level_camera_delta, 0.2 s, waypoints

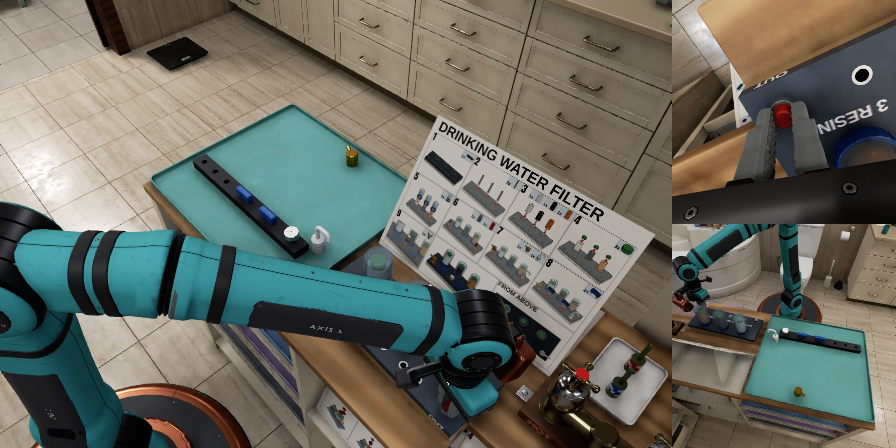R 158 784 322, 0 100 -1, -45 1 89, 14. Camera 844, -2 74 67, 100 3 0

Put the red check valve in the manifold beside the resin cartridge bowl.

R500501500500500500532
